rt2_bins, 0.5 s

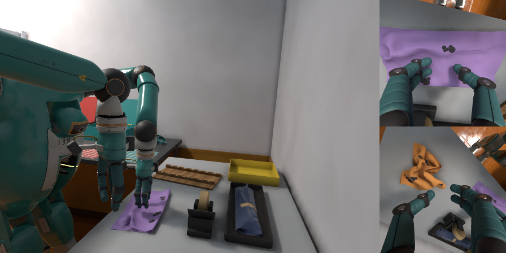R 465 -330 176, 0 0 -100, -64 76 0, 30, tips 0 -24 146, 12 22 147, -12 23 146. L 442 -44 32, 1 0 -100, -7 100 0, 42, tips 0 30 146, 12 -29 147, -12 -29 147. Base. Camera 694 -788 420, -15 98 -17, 99 16 5

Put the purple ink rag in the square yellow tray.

0 128 128 128 128 128 128 192 128 128 128 128 128 128 128 128 128 128 128 121 128 128 128 171 128 128 128 128 128 128 128 128 128 128 128 128
